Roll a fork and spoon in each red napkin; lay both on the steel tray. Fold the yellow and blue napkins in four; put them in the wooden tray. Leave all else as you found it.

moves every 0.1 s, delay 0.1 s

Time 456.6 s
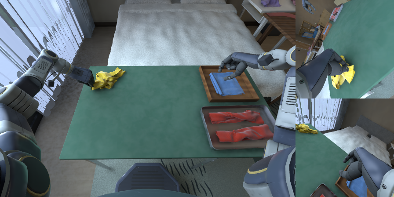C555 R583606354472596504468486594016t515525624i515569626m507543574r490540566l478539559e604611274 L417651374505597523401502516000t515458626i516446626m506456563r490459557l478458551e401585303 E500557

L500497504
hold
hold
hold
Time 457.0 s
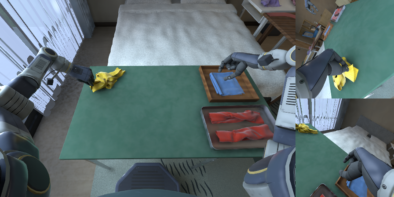C555 R583606354472596504468486594016t515525624i515569626m507543574r490540566l478539559e604611274 L418649373506597522401503515000t515458626i516446626m506455563r490457556l478458551e400585302 E500557

hold
hold
L498503505
hold
L498503505
L498503505
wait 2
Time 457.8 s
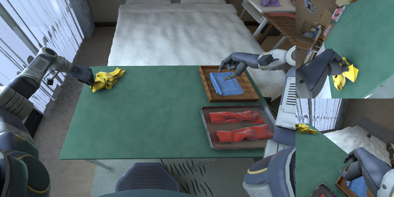C555 R583606354472596504468486594016t515525624i515569626m507543574r490540566l478539559e604611274 L418649373506597522401503515000t515458626i516446626m506455563r490457556l478458551e400585302 E500557

Le484505481
Le486510480
Le488513480
Le489514480
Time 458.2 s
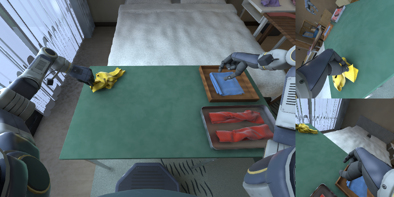C555 R583606354472596504468486594016t515525624i515569626m507543574r490540566l478539559e604611275 L418649373506597522401503515000t515458626i516446626m506455563r490457556l478458551e401588302 E500557

Le491516481
Le492516481
L499500506499499500500
R499502502500499500500 L501495505498498500500
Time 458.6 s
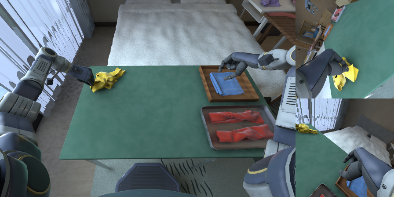C555 R583606354472596504468486594016t515525624i515569626m507543574r490540566l478539559e604611275 L418648373506597522401503514000t515458626i516446626m506455563r490457556l478458551e403591301 E500557

R498503501 L504489505498497500500
R498503500500498499500 L506485505497495499500
R497503499500498499500 L508480505496494499500
R496503499501498499500 L510475505495493499500
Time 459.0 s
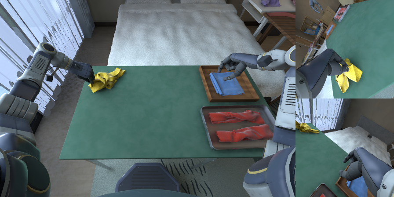C555 R582606353473596504465487593016t515525624i515569626m507543574r490540566l478539559e604611274 L421641373505598518400504507000t515458626i516446626m506455563r490457556l478458551e401590300 E500557

R496504499501497499500 L511473505495492499500
R496504499500497500500 L511473505495492499500
R496503499500497500500 L511473505495493500500
R496503499500497499500 L511473505495493500500
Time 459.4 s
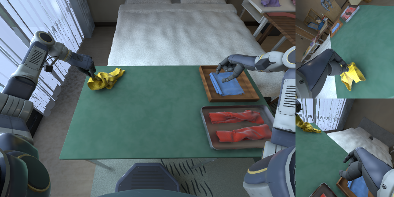C555 R580607352474596504461486591016t515525624i515569626m507543574r490540566l478539559e603613274 L427628373504599511400504495000t515458626i516446626m506455563r490457556l478458551e399588300 E500557

R496504499500498499500 L512473505495492499500
R496504499500498499500 L512474505495492499500
R496503499501497499500 L512474504495492499500
R496503499501496499500 L513475503495491497500e486494488
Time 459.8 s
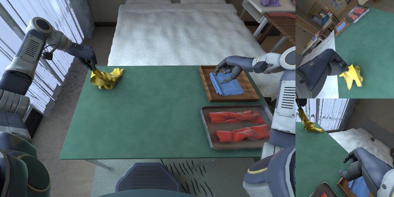C555 R578608350475597503458486590016t515525624i515569626m507543574r490540566l478539559e603613273 L432615373504600505402504483000t515458626i516446626m506455563r490457556l478458551e399584302 E500557

R495503499501496499500 L515475501495491496500
R495503499501496499500 L516476500494490495500
R495503499502495499500 L516477499494489494500
R495503499502495499500 L516476499494489494500
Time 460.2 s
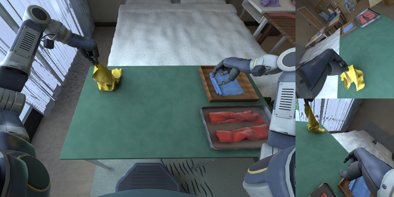C555 R576609349477597504452485586016t515525624i515569626m507543574r490540566l478539559e602614272 L440604372510599498406509467000t514458626i516446626m506455563r490457556l478458551e398582302 E500557

R495503499501495499500 L517476499494489494500
R496503498501495499500 L517477499494489494500
R496503499502495499500 L517477499494489495500e487496488
R495503499502495499500 L517477499494489495500
